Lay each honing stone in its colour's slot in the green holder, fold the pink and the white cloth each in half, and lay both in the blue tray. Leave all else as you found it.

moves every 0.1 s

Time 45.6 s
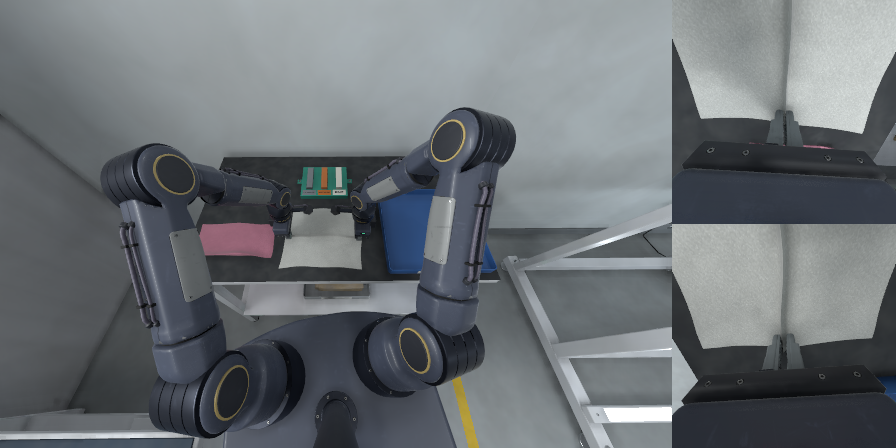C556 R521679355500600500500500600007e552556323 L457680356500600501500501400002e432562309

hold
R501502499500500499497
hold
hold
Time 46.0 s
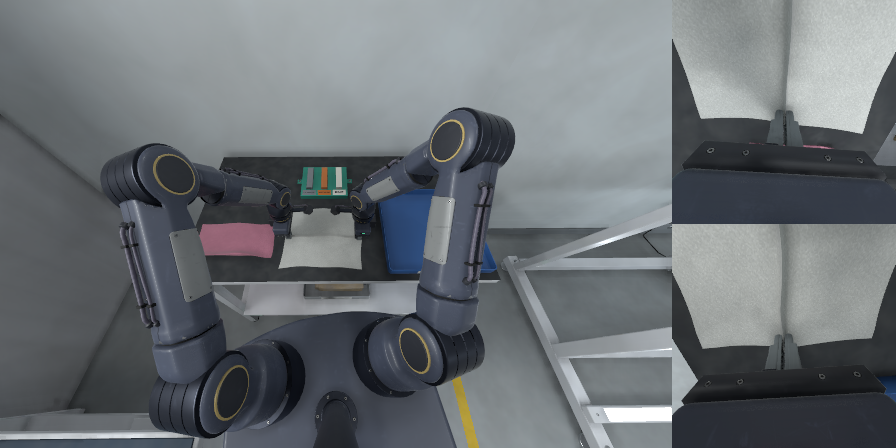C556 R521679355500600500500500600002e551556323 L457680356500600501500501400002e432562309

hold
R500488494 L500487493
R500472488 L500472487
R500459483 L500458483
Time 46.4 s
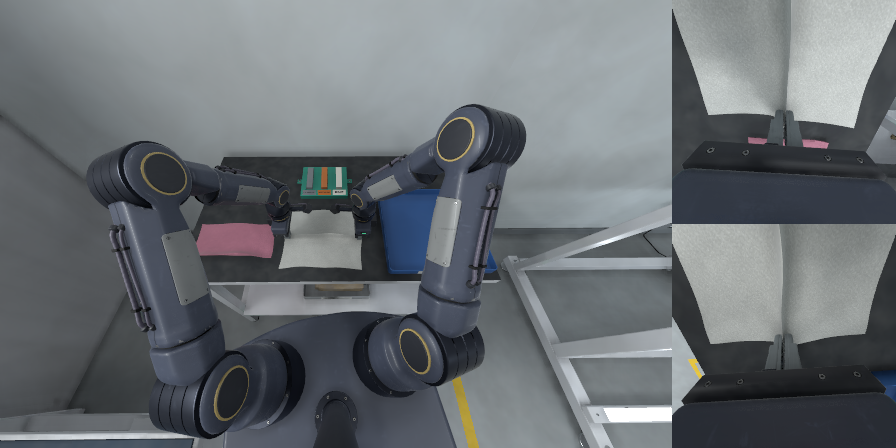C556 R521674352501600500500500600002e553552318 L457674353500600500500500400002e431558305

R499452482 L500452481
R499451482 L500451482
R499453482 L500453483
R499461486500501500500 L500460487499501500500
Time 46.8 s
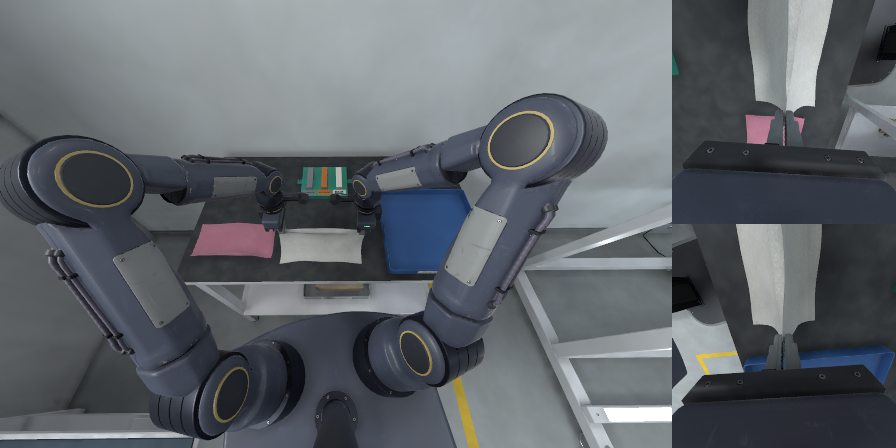C556 R521654345500600501500499600002e560541303 L457653346500600501500501400002e428546291

R500472493 L501472493
R500498505 L500499505
R500523517 L500524516
R501534523 L500534523
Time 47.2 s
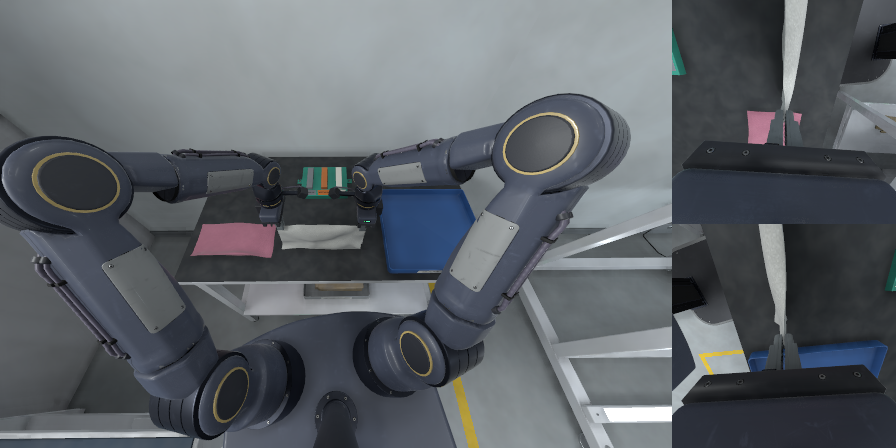C556 R521652347501600500501500600002e560542303 L457652348500600499499499400002e428547292

R501531523500500500500 L500530524
R501526523 L501526523
R501523524 L500523524
R500523526 L500523526
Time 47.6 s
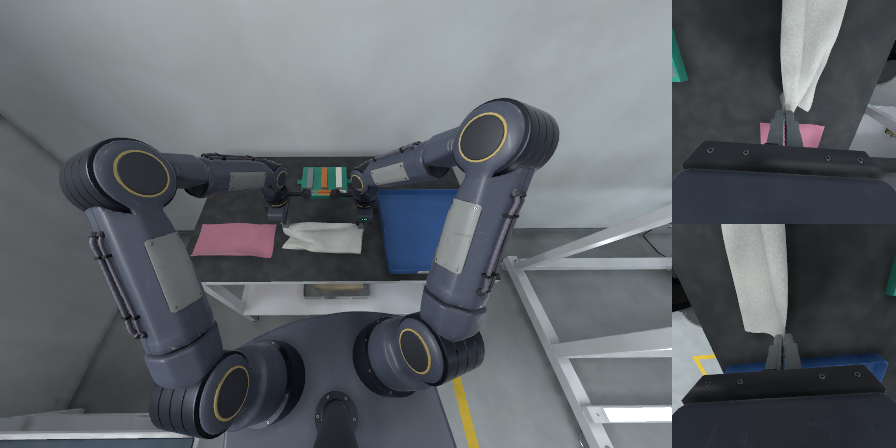C556 R521664358501600500501500600002e556549315 L457664358500600499499499400002e430556303

R500521526 L500521526
R501521527 L501522526
R501520526 L501521525
R500519523 L500519523
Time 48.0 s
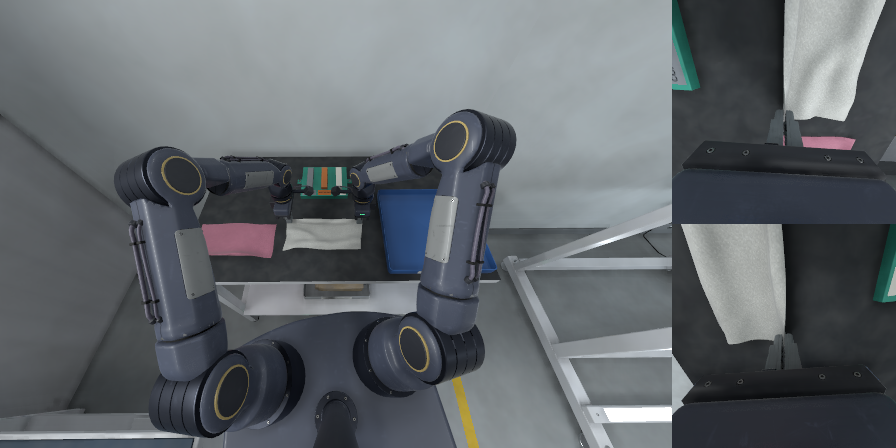C556 R521672368501600500501500600002e553559325 L457672368500600499499499400002e433567313

R500516519501500500532 L500515519501500500532
R500509512 L500509513
R500502506 L500502506
R500498504 L500499503
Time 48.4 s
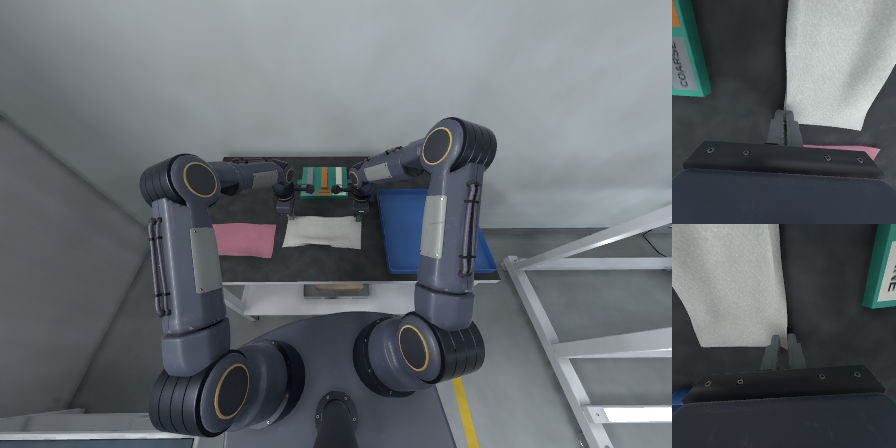C556 R521678375501600500501500600011e552564329 L457678375500600500499500400002e434573316

R500498503 L500499503
R500499503 L500499503
R500499503 L500498503
hold
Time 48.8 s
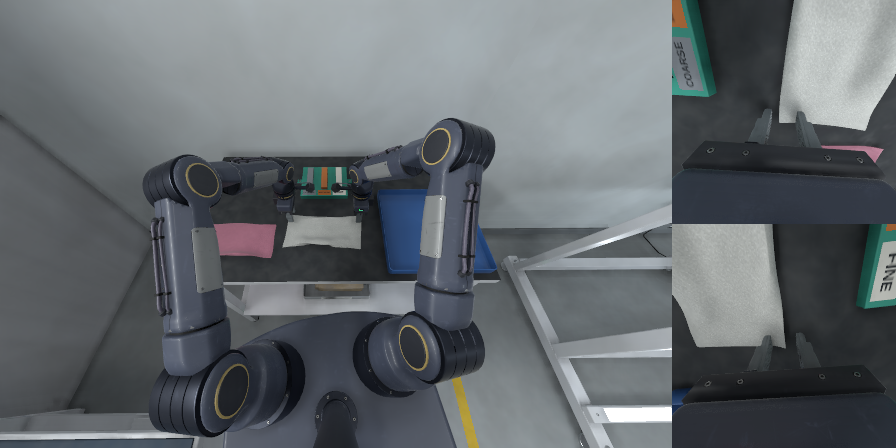C556 R521678377501600500501500600034e552564329 L457678377500600500499500400034e434574317

hold
hold
R500485499 L499485499
R497471498 L496471497
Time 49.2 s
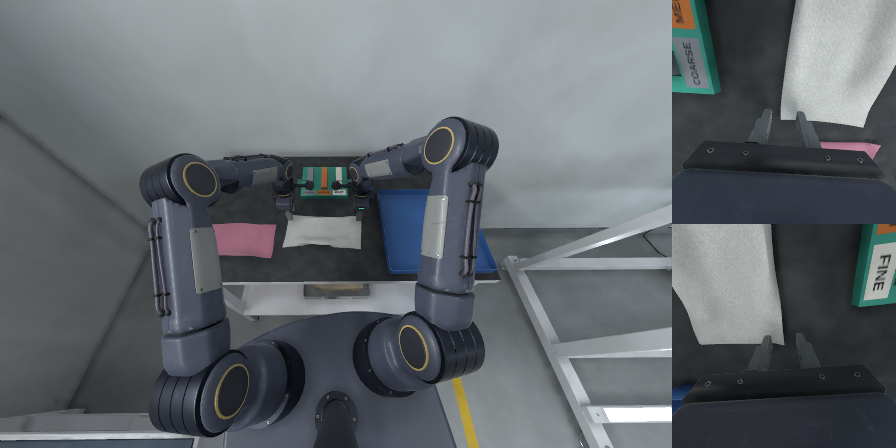C556 R521674377501600500501500600034e552563328 L457674377500600500499500400034e434573316

R482468489 L482469489
R465475480 L466477480
R454485475 L455486475
R450493472501500500500 L452492473
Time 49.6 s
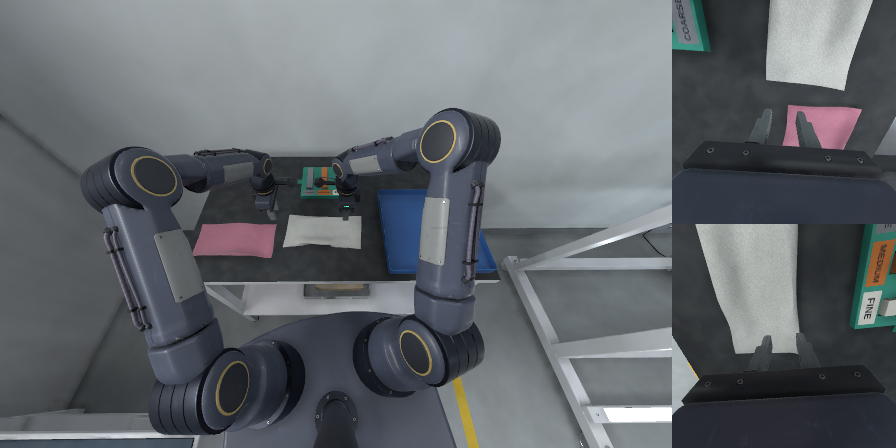C556 R506665369501600501501499600034e547556323 L442665369500600500499500400034e425563308

R450498471 L450496473501500500500
R450499472 L450498472
R450500472 L450499471
R449499471501500501500 L450500471
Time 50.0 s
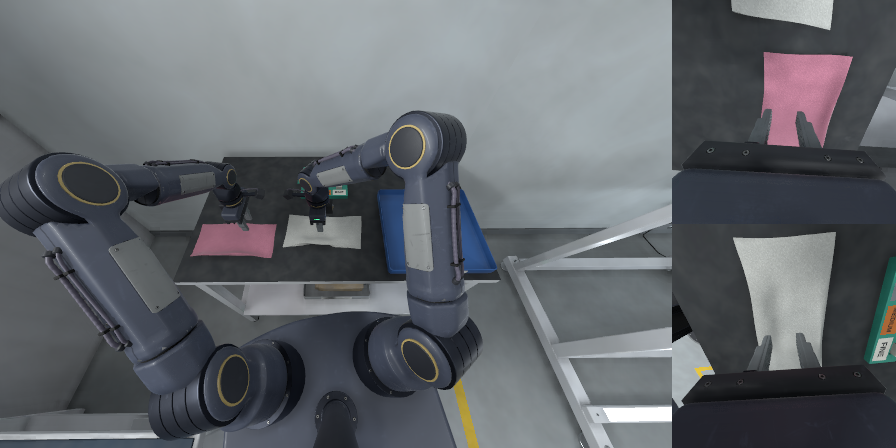C556 R484665357501600501501498600034e534555321 L420664357500600502499502400034e414557296

R450499472 L451499472
R450499472 L451499472501500500500
R450500472 L450499472
R450500471 L450500472
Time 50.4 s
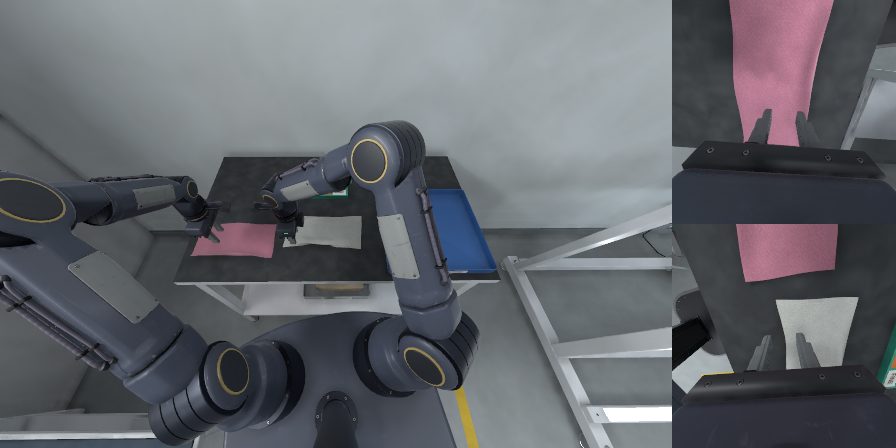C556 R465665346500600502501498600034e519557317 L401665347500600503499503400034e404555285

R452501473501500500500 L454501474
R454503474 L457503475
R463506478 L464507480
R474510484 L473511485501500501500
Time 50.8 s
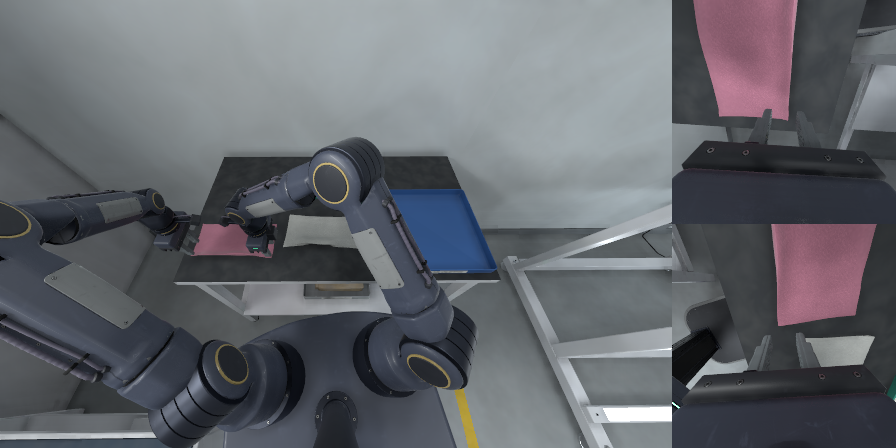C556 R445667335501600503501497600034e505561312 L382667336501600503499503400034e398556278

R485517491 L484516490
R492522495501500501500 L491520493
R497523498 L497521497
R500521499 L499520498
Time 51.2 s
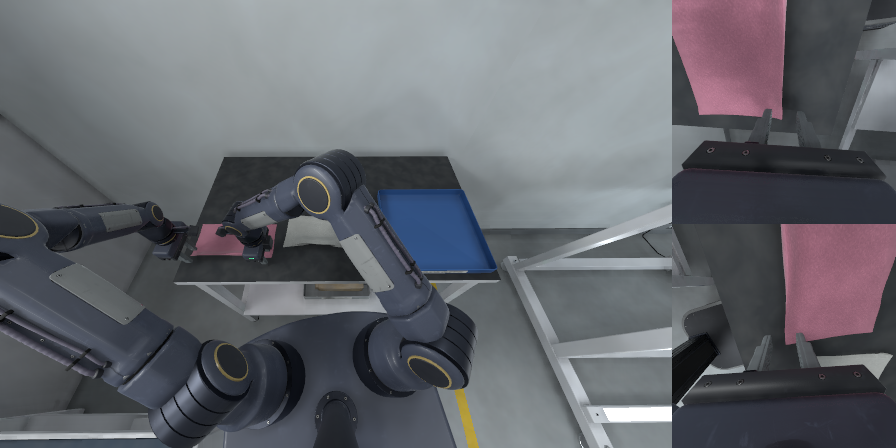C556 R441675333500600504501496600034e499567312 L378675334500600503498503400034e394560280

R501511499 L500512499
R501503499
hold
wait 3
R502499500 L502499500
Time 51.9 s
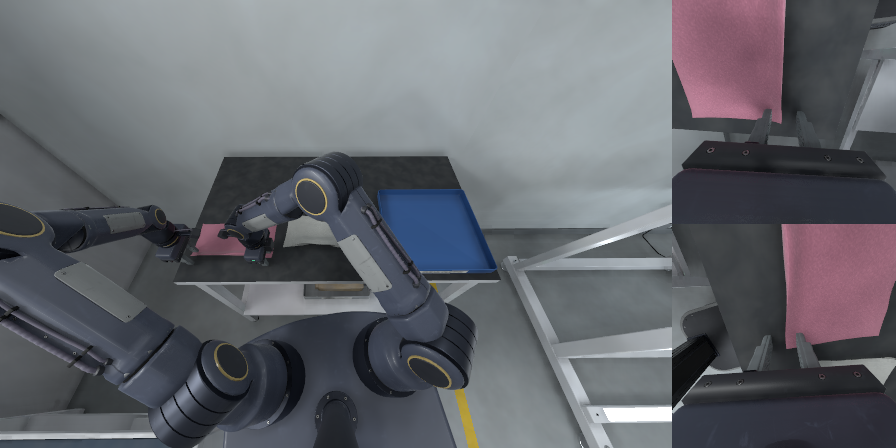C556 R441678333500600504501496600034e498568313 L378678334500600503499503400034e393561281

hold
hold
hold
R501500500
R502502500499500500500 L501500500500500499500
